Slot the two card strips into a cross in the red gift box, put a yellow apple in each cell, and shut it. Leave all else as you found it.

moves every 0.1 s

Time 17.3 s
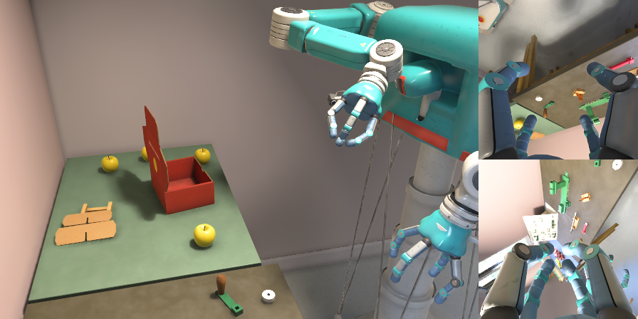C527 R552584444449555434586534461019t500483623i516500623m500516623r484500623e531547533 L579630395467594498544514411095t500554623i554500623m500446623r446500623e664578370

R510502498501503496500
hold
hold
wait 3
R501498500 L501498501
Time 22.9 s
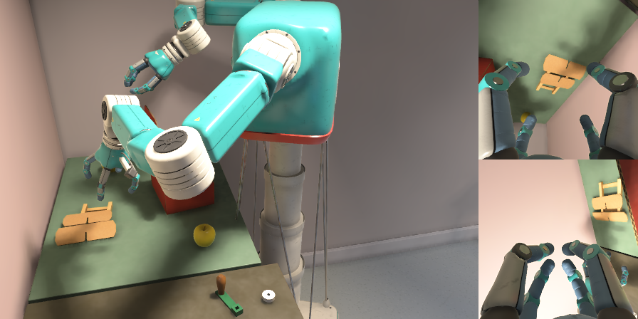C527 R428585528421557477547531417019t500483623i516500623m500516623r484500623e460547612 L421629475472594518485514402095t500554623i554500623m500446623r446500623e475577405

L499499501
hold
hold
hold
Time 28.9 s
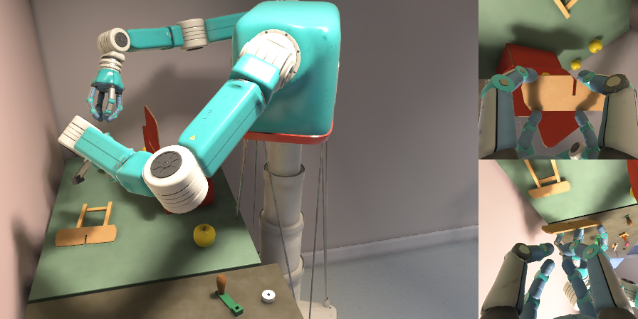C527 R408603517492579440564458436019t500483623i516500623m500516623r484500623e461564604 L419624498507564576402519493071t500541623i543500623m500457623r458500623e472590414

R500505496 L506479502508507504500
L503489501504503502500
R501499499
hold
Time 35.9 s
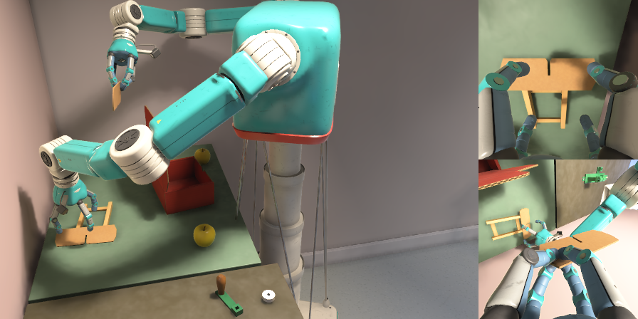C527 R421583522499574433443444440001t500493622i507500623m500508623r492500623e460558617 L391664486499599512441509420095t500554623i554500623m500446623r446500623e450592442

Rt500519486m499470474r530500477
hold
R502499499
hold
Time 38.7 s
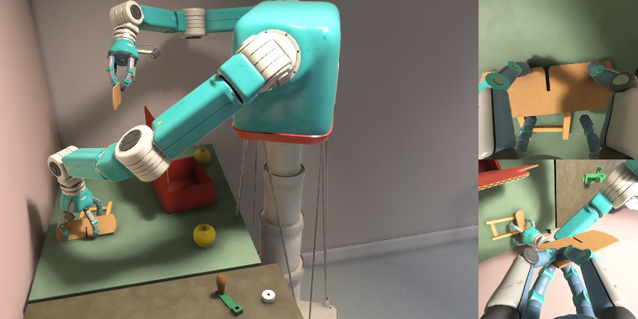C527 R421583522499574433443444440001t500493622i507500623m500508623r493500623e460558617 L390675494498599512440509420095t500554623i554500623m500446623r446500623e449597453

L502492494496500499500
L501489496492500499500
L500488499491500499500
L500489501492500499500
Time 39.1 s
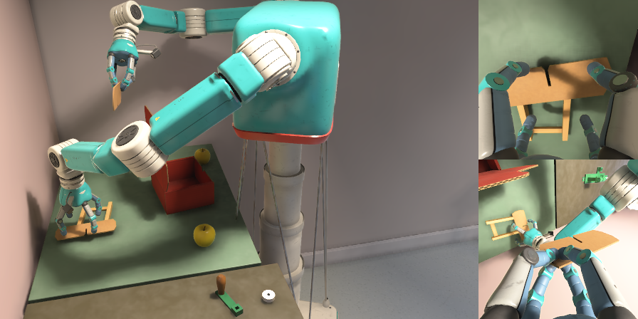C527 R421583522499574433443444440001t500493622i507500623m500508623r493500623e460558617 L390671493500600502441501420095t500554623i554500623m500446623r446500623e447595453

L501493501495500499500
hold
hold
hold
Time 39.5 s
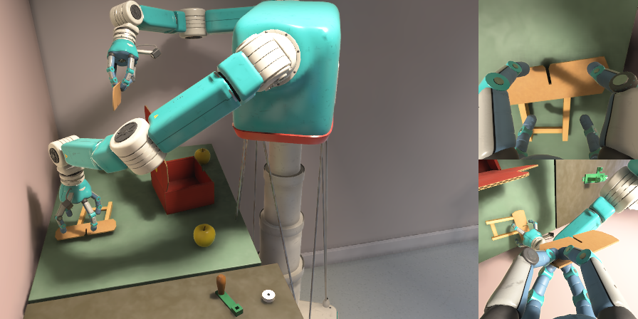C527 R421583522499574433443444440001t500493622i507500623m500508623r493500623e460558617 L390670493501600499441499420095t500554623i554500623m500446623r446500623e446594455

L502500498500496500500
L503502496501493500500
L504506494501491500500
L504508494501490500500
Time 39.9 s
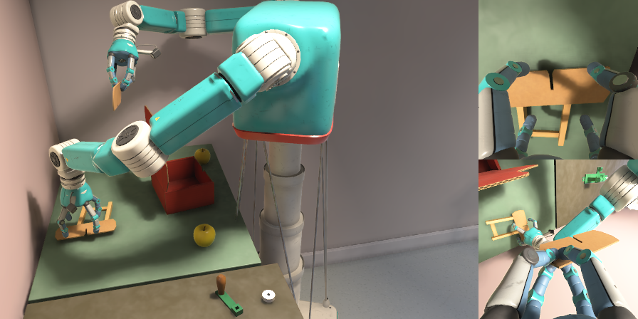C527 R421583522499574433443444440001t500493622i507500623m500508623r493500623e460558617 L391673491501600500450500414095t500554623i554500623m500446623r446500623e447595454

L503508496501493500500
L502508498
L501505500
L501503500500500500500
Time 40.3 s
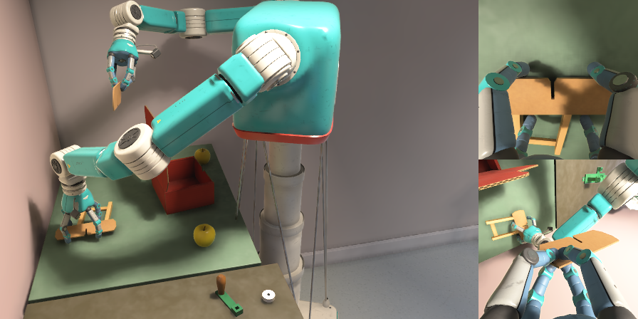C527 R421583522499574433443444440001t500493622i507500623m500508623r493500623e460558617 L391676490501600500453501412095t500554623i554500623m500446623r446500623e448597454

Rt500519487i470500474m499469473r529500476
hold
Lt500492500i496500500m500504500r504500500
Lt500485500i488500500m500512500r512500500
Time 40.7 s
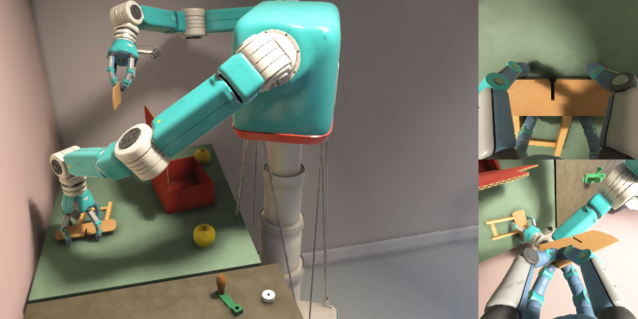C527 R421583522499574433443444440001t500493622i507500623m500508623r493500623e460558617 L391676490501600500453501412090t500551623i553500623m500447623r448500623e448597454

Lm500512500r512500500
Lt500493500i488500500m500512500r512500500
Lt500506500i499500500m500502500r502500500
Lt500502500i494500500m500507500r508500500
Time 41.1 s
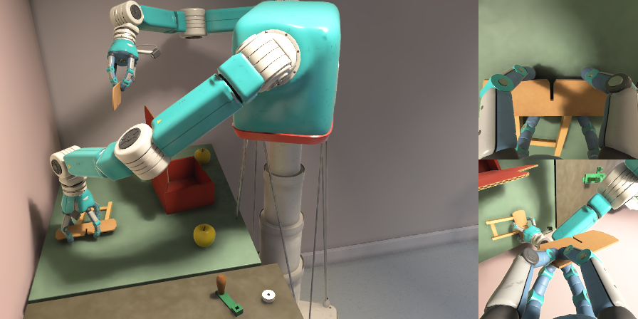C527 R421583522499574433443444440001t500493622i507500623m500508623r493500623e460558617 L391676490501600500453501412081t500547623i546500623m500453623r453500623e448597454

Li495500500m500506500r507500500
Lt500497500m500505500r506500500
Lr504501500
Li495501500r504501500
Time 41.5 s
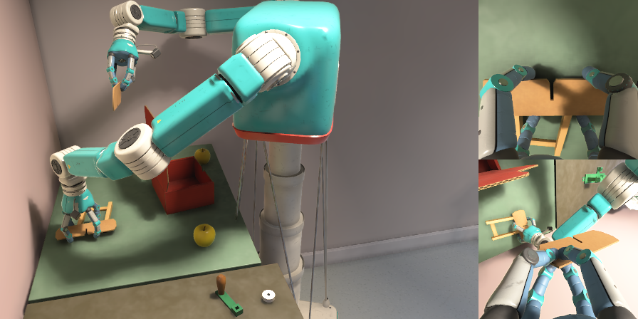C527 R421583522499574433443444440001t500493622i507500623m500508623r493500623e460558617 L391676490501600500453501412080t500547623i546500624m500454623r454500624e448597454

Li495501499r504501499
L501498500i495501499r505501499
L501493500i495502499r505502499
L501487500i495502500r505502500
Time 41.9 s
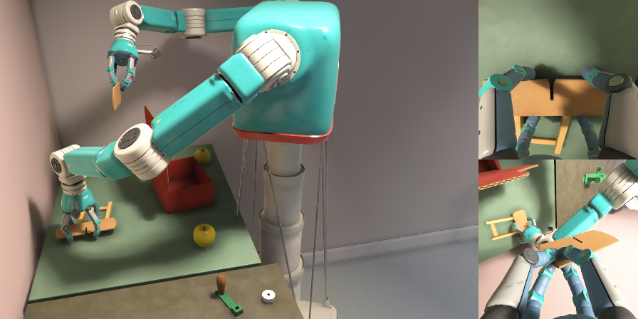C527 R421583522499574433443444440001t500493622i507500623m500508623r493500623e460558617 L391675490501600500453501412080t500547623i546500623m500454623r454500623e448597454

L502480500500499500500i495502500r505502500
L504476501501497499500i495502500r505502500
L509476502503492495500i496502500r504502500
L515478504506486492500i497503500r504503500
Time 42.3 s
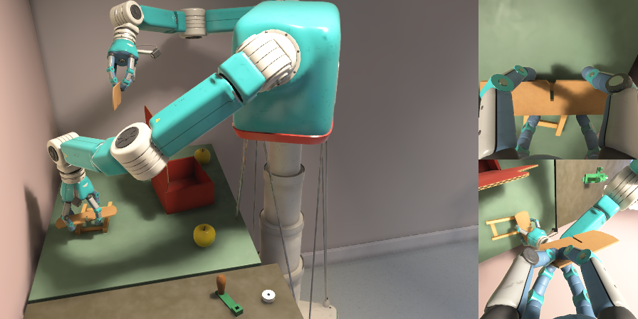C527 R421583522499574433443444440001t500493622i507500623m500508623r493500623e460558617 L394666491505600504461505408079t500547623i545500623m500455623r454500623e448594449

L521480505508481490500i497503500m500503500r504503500
L526482506509477488500i497503500r504503500
L528484506510476486500i497503500r504503500
L527484506510476486500i497503500r504503500
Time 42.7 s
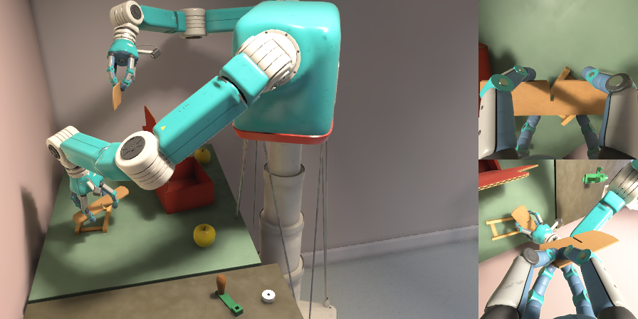C527 R421583522499574433443444440001t500493622i507500623m500508623r493500623e460558617 L404659494517597518492520402079t500547623i545500623m500455623r454500623e452596442

L525483505509476486500i497503500r504503500e513505482
L523482503509476486500i497503500r504503500
L517480499509476485500i497503500r504503500
L512478495509477484500i497503500r504503500
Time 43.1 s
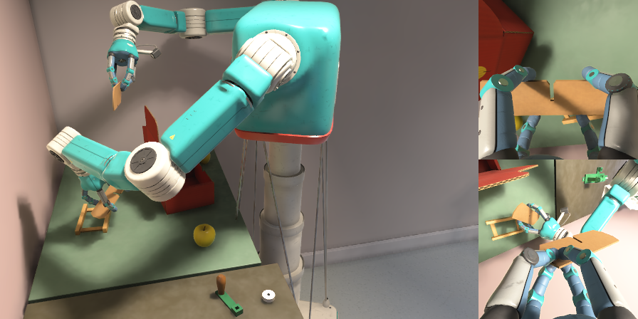C527 R421583522499574433443444440001t500493622i507500623m500508623r493500623e460558617 L414650496527587541536530412079t500547623i545500623m500455623r454500623e458598434

L508477493510478483500i497503500r504503500
L506477492510478483500i497503500r504503500
L506477491509478483500i497503500r504503500
L507477491509478483500i497503500r504503500
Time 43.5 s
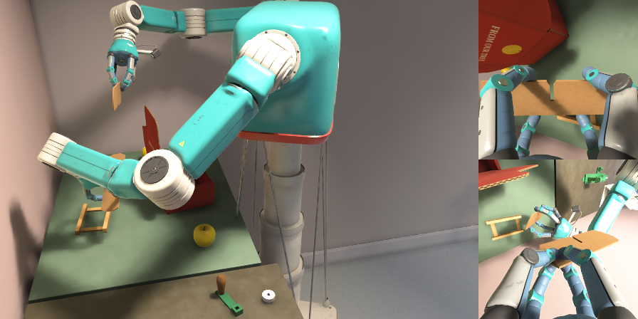C527 R421583522499574433443444440001t500493622i507500623m500508623r493500623e460558617 L416640493530573562570527434079t500547623i545500623m500455623r454500623e464599428

L507477491509478483500i497503500r504503500
L507477492509478483500i497503500r504503500
L506477492509479483500i497503500r504503500
L507478493510479482500i497503500r504503500
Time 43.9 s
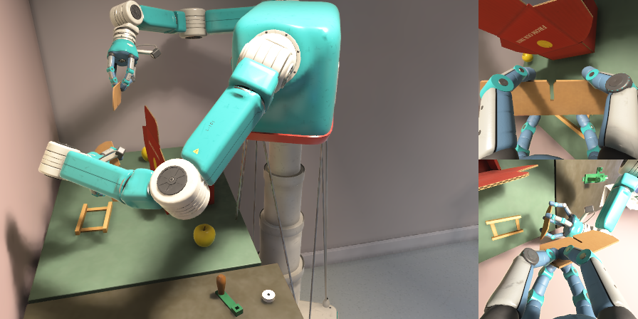C527 R421583522499574433443444440001t500493622i507500623m500508623r493500623e460558617 L419630490523556579592513464079t500547623i545500623m500455623r454500624e472600421

L507478494510480481500i497503500r504503500
L507479494509482480500i497503500r504503500
L507479495509482479500i497503500r504503500e519500488
L508479496510482479500i497503500r504503500e521500488
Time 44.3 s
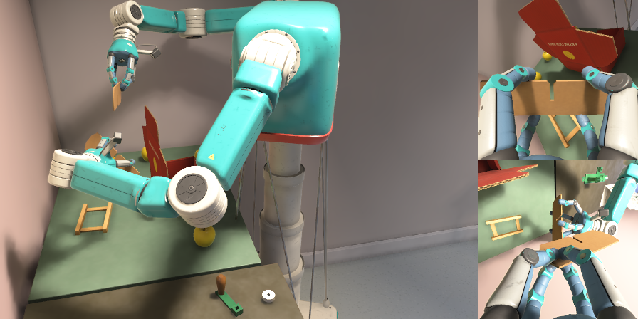C527 R421583522499574433443444440001t500493622i507500623m500508623r493500623e460558617 L421621488513539591599486492079t500547623i545500623m500455623r454500624e481601416

L508479496510482479500i497503500r504503500
L508479496510482479500i497503500r504503500
L507479496510482479500i497503500r504503500
Rm499469473r529499477 L507480497510483480500i497503500r504503499
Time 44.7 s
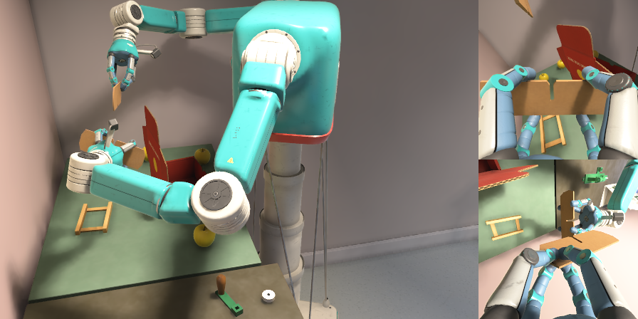C527 R421583522499574433443444440001t500493622i507500623m500508623r493500623e460558617 L423612487497524597589456514079t500547623i545500623m500455623r454500624e492601411

L507481501508485482500i497503500r504503499
L505482508507488485500i497503500r504503500
L501484519505493491500i497503500r504503500
L499486527502497496500i497503500r504503500
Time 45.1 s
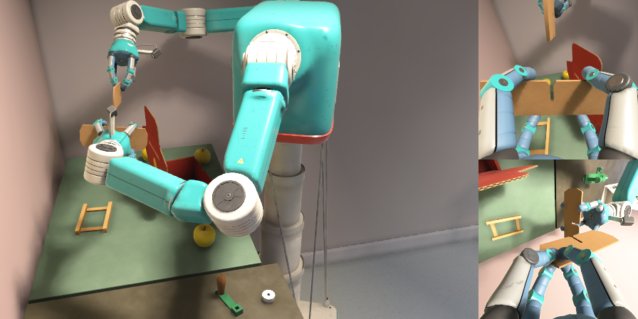C527 R421583522499574433443444440001t500493622i507500623m500508623r493500623e460558617 L424605492486517598576439522079t500547623i545500623m500455623r454500623e497601409

L498488531i497503500r504503500
L498489530i497503500r504503500
L499492523i497503500r504503500
L500494514i497503500r504503500
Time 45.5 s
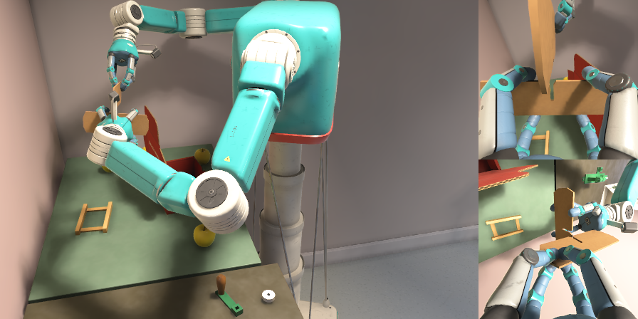C527 R421583522499574433443444440001t500493622i507500623m500508623r493500623e460558617 L423602503486518597576438522079t500547623i545500623m500455623r454500624e490601411

L501497507i497503500r504503500
Li497503500r504503500
Li497503500r504503500
Li497503500r504503500
Lt500497499i496503499r505503499
L500498500499500500500t500496499i495503499m500504499r506503499
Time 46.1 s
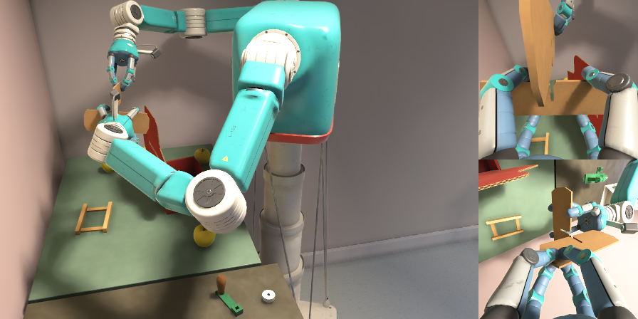C527 R421583522499574433443444440001t500493622i507500623m500508623r493500623e460558617 L423602504486518597576438522079t500547623i544500623m500455623r455500623e489601411

L500497501497500499500i495503500r506504499
L501496502494501498500i496504500r506504499
L501494503493501498500t500497500i496504500r506504499
L500492504493501499500i496504500r505504499
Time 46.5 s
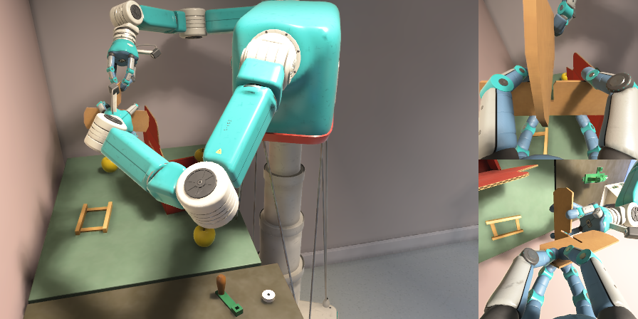C527 R421583522499574433443444440001t500493622i507500623m500508623r493500623e460558617 L423600505488526596574439527078t500546623i544500623m500455623r455500623e486596409

L501492503495501499500i496504500r505504500
L501491502i496504500r505504500
L502490502i496504500r506504500
L502491502i496504500r506504500
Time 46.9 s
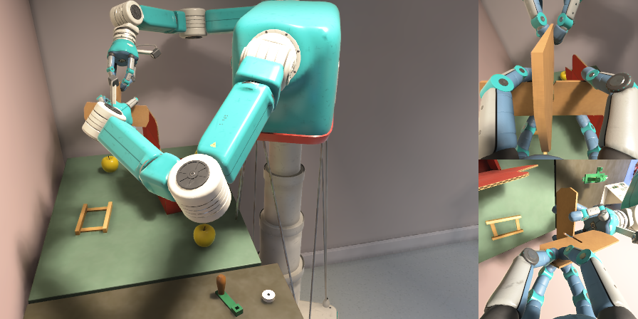C527 R421583522499574433443444440001t500493622i507500623m500508623r493500623e460558617 L423597506489530595574439528078t500546623i544500623m500455623r455500623e483592408

L502492501i496504500r506504500e496491497
L501493501i496504500r506504500e497493497
L501495500i496504500r506504499e498497499
L501496500i496504500r506504499e499500501
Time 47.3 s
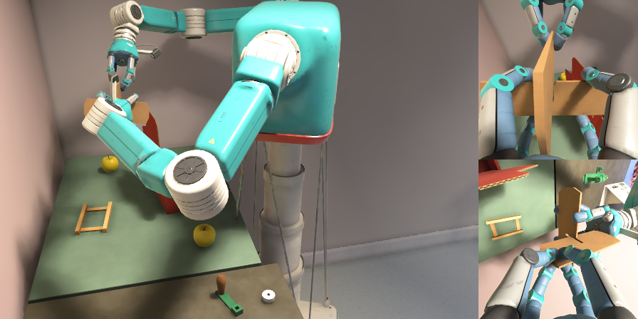C527 R421583522499574432443444440001t500493622i507500623m500508623r493500623e460558617 L423595507488530595574439528078t500546623i544500623m500455623r455500623e482589407

Ri470499473m499469472r529499477 Li496504500r506504499e499500501
Li496504500r506504500
Li496504500r506504500
L501499500499500500500i496504500r506504500
L501498500i496504500r506504499
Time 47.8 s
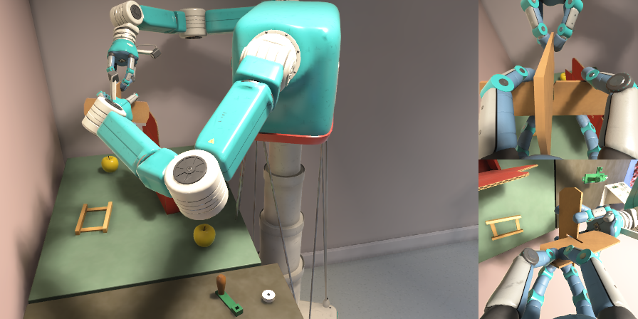C527 R421583522499574432443444440001t500493622i507500623m500508623r493500623e460558617 L424595507489530595574439528078t500546623i544500623m500455623r455500623e482589407

L501497500i496504500m499504500r506504499
L501495501499500500500i496504500m499504500r506504499
Ri470499473m499469472r529499477 L501493501498500500500i496504500m499504500r506504500
Ri470499473m499469472r529499477 L502493501498500500500i496504500m499504500r506504500
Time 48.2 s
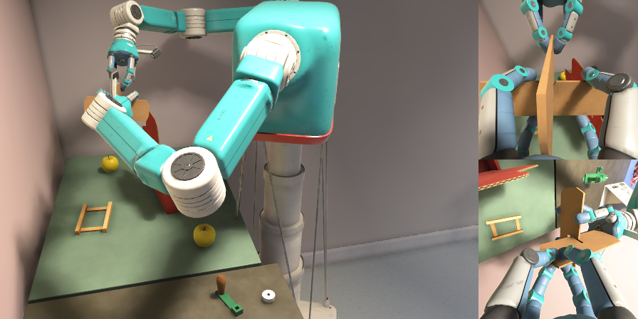C527 R421583522499574433443444440001t500493622i507500623m500508623r493500623e460558617 L424594507489531594574439529078t500546623i544500623m500455623r455500623e480587407

Ri470499473m499469472r529499477 L502492501498500500500i497504500m499504500r506504500
Ri470499473m499469472r529499477 L501492501i497504500m499504500r506504500
Ri470499473m499469472r528499477 L501493501499500499500i497504500m499504500r506504500
Ri470499473m499469472r528499478 L502493501498500499500i497504500m499504500r506504500
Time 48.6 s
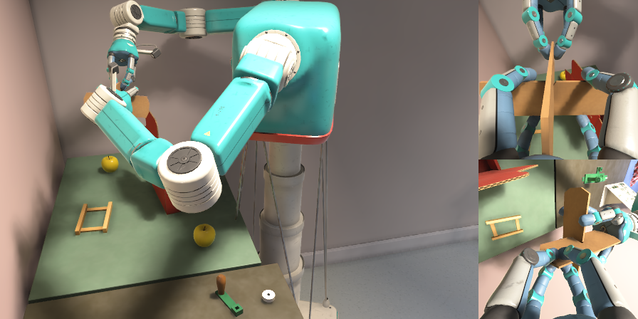C527 R421583522499574432443444440001t500493622i507500622m500508623r493500623e460558617 L424592507489534593574440531078t500546623i544500623m500455623r455500623e479585406

L502492501i497504500m499504500r506504499
Ri470499473m499469472r529499478 L501492501i497504500m499504500r506504499
Ri470499473m499469472r529499478 L501493501i497504500m499504500r506504499
Ri470499473m499469472r528499478 L501493501i497504500m499504500r506504500
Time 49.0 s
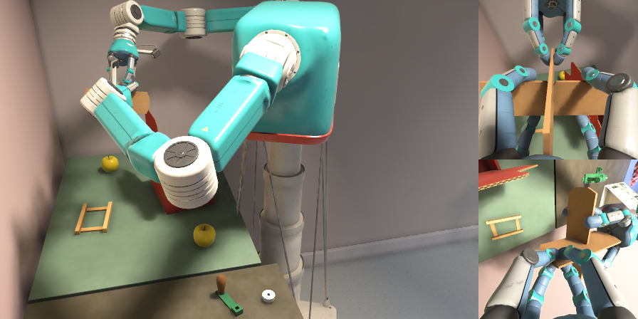C527 R421583522499574432443444440001t500493622i507500622m500508623r493500623e460558617 L424589508489535593573440532078t500546623i544500623m500455623r455500623e478582406

Ri470499473m499469472r529499477 L501493501499500501500i497504500m499504500r506504500
Ri470499473m499469472r529499477 L502493501i497504500m499504500r506504500
Ri470499473m499469472r528499477 L502493501i497504500m499504500r506504500
Ri470499473m499469472r528499477 L502493502i497504499m499504499r506504499
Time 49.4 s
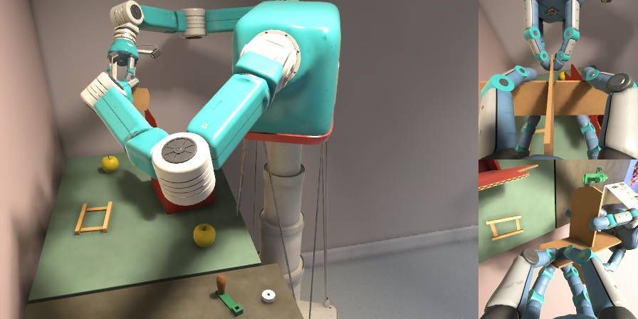C527 R421583522499574432443444440001t500493622i507500622m500508623r493500623e460558617 L424586508489536592574441532078t500546623i544500623m500455623r455500623e477580405

Ri470499473m499469472r528499477 L501492502i497504500m499504499r506504499
Ri470499473m499469472r528499478 L501492501i497504500m499504499r506504499
Ri470499473m499469472r528499478 L501494501499500500500i497504500m499504500r506504500
Ri470499473m499469472r528499478 L501496501i497504500m499504500r506504500
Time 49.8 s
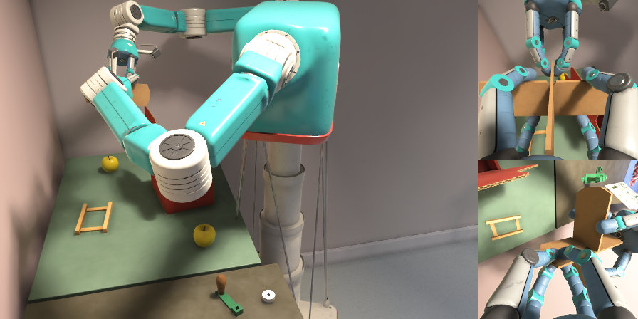C527 R421583522499574432443444440001t500493622i507500622m500508622r493500623e460558617 L424584509489536592574441532078t500546623i544500623m500455623r455500623e476579405

Ri469499474m499469473r528499478 L501496500i497504500m499504500r506504500
Ri470499474m499469473r528499478 L501497500i497504500m499504500r507504499
Ri469499474m499469473r528499478 Li497504500m499504500r507504499
Ri470499474m499469473r528499478 Li498504500m499504500r507503499
Ri470499474m499469473r528499478 Li498504500m499505500r506503500
Ri470499474m499469473r528499478 L501499500i498504500m499505500r506503500
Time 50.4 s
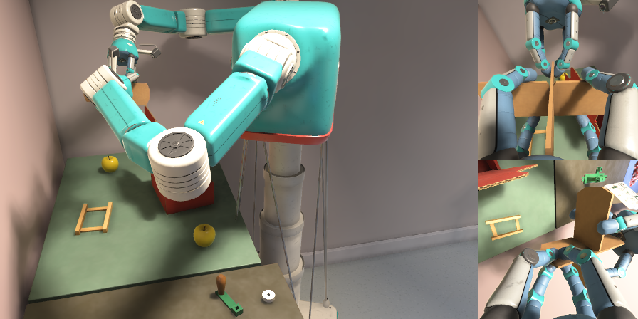C527 R421582522499574432443444440001t500493622i507500622m500508622r493500623e460558618 L424584509489537592574441533078t500546623i543500623m500455623r455500623e475578405

Ri470499474m499469473r528499478 L501500500i498504500m499504500r506503500
Ri470499474m499469473r528499478 L501501499i498504500m498504500r507504499
Ri470499474m499469473r528499478 L501501499i498504500m498504500r507504499
Ri469499474m499469473r528499478 Li498504500m498504500r507503499
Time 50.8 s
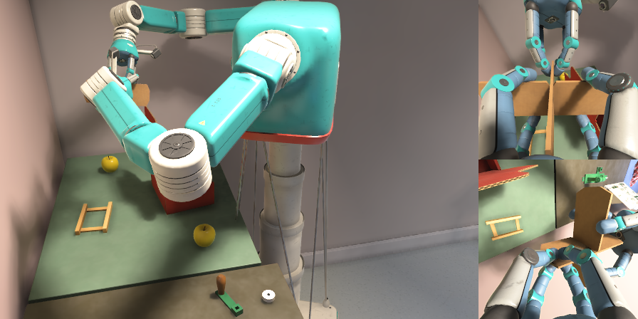C527 R421583522499574432443444440001t500493622i507500622m500508623r493500623e460558617 L424584509489537592574441533078t500546623i543500623m500455623r455500623e476579405

Ri469499474m499469473r528498478 Li498504500m498504500r506503500
Ri470499474m499469473r528498478 Li498504500m498504500r506504500
Ri469499473m499469472r528498478 Li498504500m498504500r506504500
Ri469499473m499469472r528498478 Li498504500m498504500r506504499
Ri469499473m499469472r528498478 L501500500i497504500m498504500r506504499
Ri469499474m499469473r528498478 L501501499i497504500m498504500r506504499
Ri469499473m499469472r528498478 L501501499i497504500m498503500r506504500
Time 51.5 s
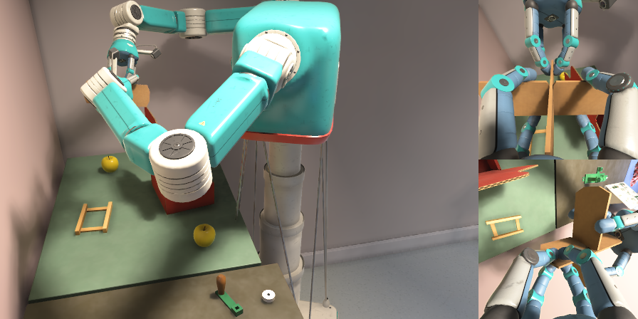C527 R421583522499574433443444440001t500493622i507500622m500508622r493500623e460558617 L424585509489537592574441533077t500546623i544500623m500455623r455500623e476579405

Ri469499473m499469472r528498478 L500501499i497504500m498503500r506504500
Ri469499473m499469472r528498478 Li497504500m498503500r506504500
Ri469498473m499469472r528498478 Li498504500m498504499r506504499
Ri469498473m499469472r528498478 Li498504500m498504499r506504499
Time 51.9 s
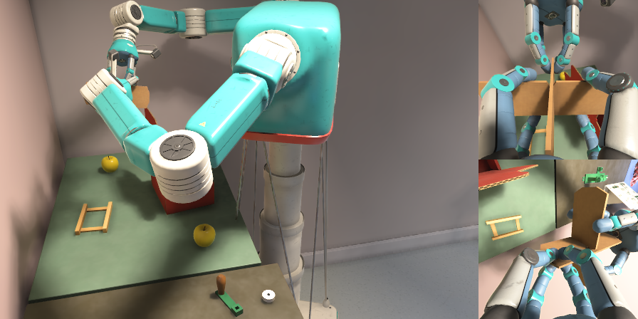C527 R421583522499574433443444440001t500493622i507500622m500508622r493500623e460558617 L424586509489537592574441533077t500546623i544500623m500456623r455500623e476579405

Ri469498473m499469472r528498478 Li498504500m498503499r506504499
Rt500518488i471498475m499470474r527498479 Li497504500m498503500r506504500
Rt500509495i484499490m499484490r514499492 Li497504500m498503500r506504500
Rt500499500i500500501m500500501r500500501 Li497504500m498503500r506504500
Rt500498500i502500500m500502500r498500500 Li498504500m498503500r506504499
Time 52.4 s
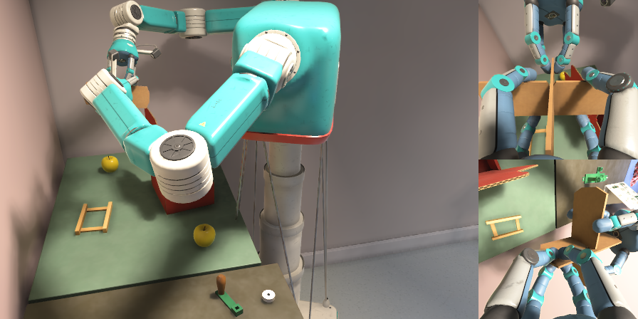C527 R421583522499574433443444440003t500492623i508500623m500508623r492500623e460558617 L424586508489537592574441533078t500546623i544500623m500455623r455500623e476579405

Rt500498499i503500499m500503499r498500499 Li498504500m498504500r506504499
Rt500497499i503500499m500503499r497500499 Li498504500m498504500r506504499
Ri503500500m500503500 Li498504500m498504500r506503500
Rt500497500i503500500m500503500r497500500 Li497504500m498503500r506504500
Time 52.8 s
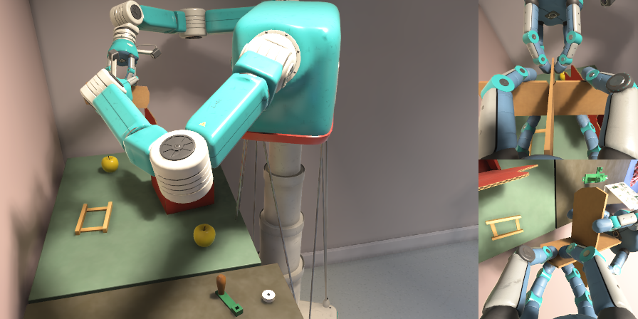C527 R421583522499574433443444440010t500488622i511500623m500512623r489500623e460558617 L424586508489537592574441533078t500546623i544500623m500455623r455500623e476579405

Li497504500m498503500r506504500
Rr498500500 Li498504500m498503500r506504499
Li498504500m498504500r506503499
R501498499501501500500t500499501i501500501 Li498504500m498504500r506503499
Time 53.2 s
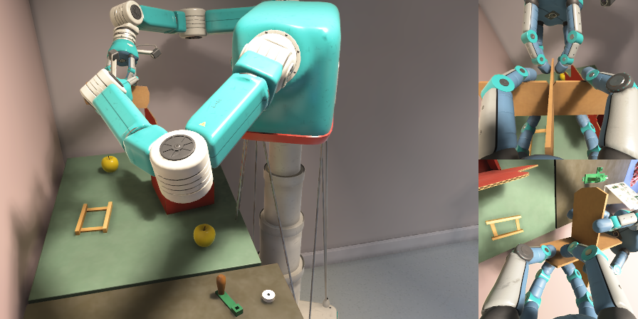C527 R421583522499574433443444440013t500487622i513500622m500513623r487500623e460558617 L424586508489537592574441533078t500546623i544500623m500455623r455500623e476579405

R501497498504501501500 L502498500498500499500i498504500m498504500r506503500
R502496495508501501500m500501501 L502497500496500499500i498504500m498503500r506503500
R503495492513502501500 L502495499494499499500i498504500m498503500r506504500
R503494490517502502500 L501495499492499500500i498504499m498503499r507504499
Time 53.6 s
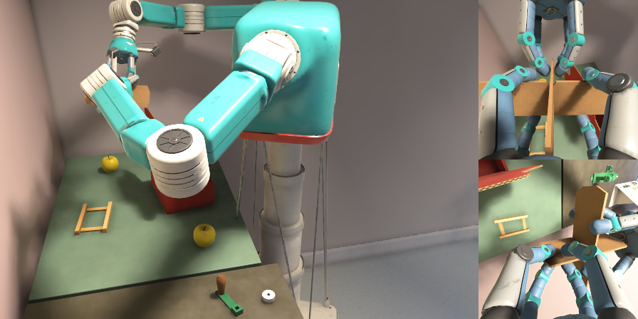C527 R421582521497581441442451435015t500486623i514500623m500514623r486500623e460552613 L424585508489542590573442536078t500546623i544500623m500455623r455500623e475576405

R503494490517502502500 L501495499491499500500i498504499m498504499r507503499
R503495492514502501500 L502496499493499499500i498504499m498503499r507503499
R503496494510501501500 L502496501496500499500i500504501m498504500r506504499
R503498496505500501500m500504501 L501497501498500500500i501503501m498504500r506504499
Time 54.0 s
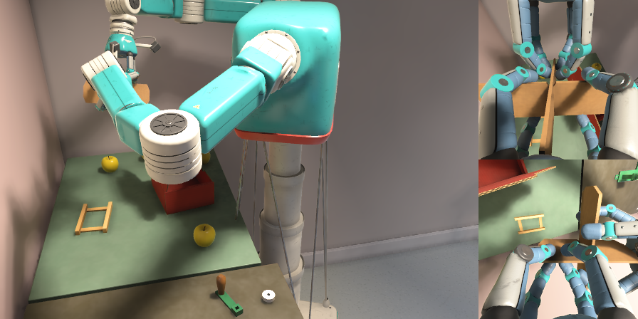C527 R422581518494591460441464428010t500486623i514500623m500509622r486500623e460543602 L425584508488551585572445543078t500546623i541500622m500455622r455500623e472570404

R502499497m500506502 L501498501t500496500i502503501m497504500r507503499
Rm500508502 Li501503501m497504500r507503499
Rt500501500i499500500m500507503 L502498502t500497500i499504500m498503500r507503499
Rt500505500i494500500m500505502r505500500 Li498503500m498503500r507503499
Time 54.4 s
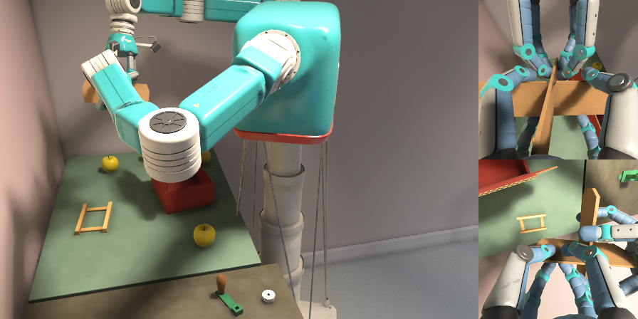C527 R422580518493592461441465427011t500486623i514500623m500510621r486500623e460542601 L424584507487552585571446544077t500546623i544500623m500456623r456500623e472569404

Rm500504502 Li498504500m498503500r506503499
Rt500501500i494500500 Li498503500m498503500r506503499
Ri494500499r505500500 Li498503501m498503500r506503500
Ri499500499r505500500 Li498503501m498503500r507503500
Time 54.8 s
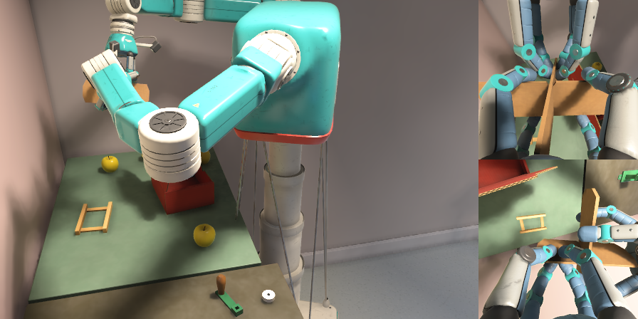C527 R422580518493592461441465427009t500487624i509500624m500510622r491500624e460542601 L424584507487552585571446544077t500546623i544500623m500456623r455500623e472569404

Rr506500500 Li498503500m498503500r507503500
Rt500507497i489500494m500495498r508500495 Li498503500m498503500r507503499
Rt500516491i476500485m500484490r519500486 Li498503500m498503500r507503499
Rt500523485i467500475m500474481r528500475 Li499503500m498503500r507503499
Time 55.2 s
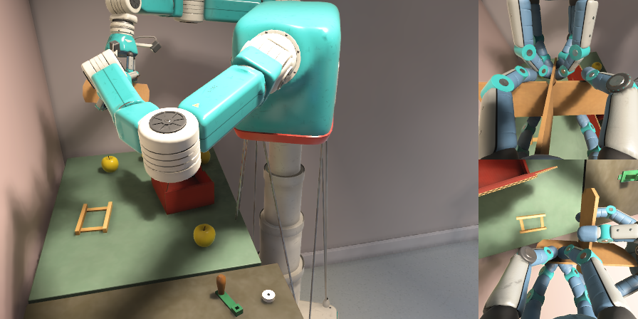C527 R422580518493592461441465427005t500490623i508500623m500508621r493500623e460542601 L424584508487552585571446544077t500546623i543500623m500456623r456500623e472569404

Rt500522485i467500473m500474479r530500474 Li499504500m498503500r506503500
Rt500520486r529500475 Li499504500m498503500r506503500
Ri468500474 Li499504500m498503500r506503499
Rr528500476 Li499504500m497503500r507503499
Li499504500m497503500r507503499
Li499503500m498503500r506503500
Lt500499500i499502500m499501500r503502500
Lt500501500i501500500m500499500r499500500
